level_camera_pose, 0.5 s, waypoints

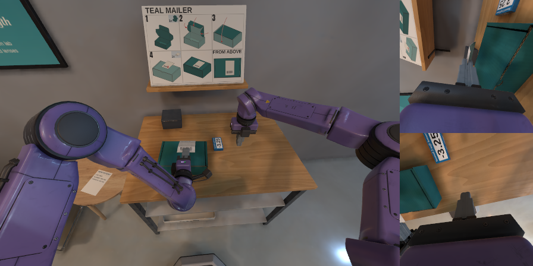R 172 498 439, 0 100 0, 100 0 0, 0. L -58 511 396, 0 17 98, 0 98 -17, 0. Base. Head -5 45. Camera 664, 0 71 70, 100 0 0
R543625360500600500600500500000 L485628349500517598500598483000 B500500500 E500500

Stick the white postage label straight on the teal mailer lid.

R528626363500600500600500500000 L485636349501517598500598483000 E501500
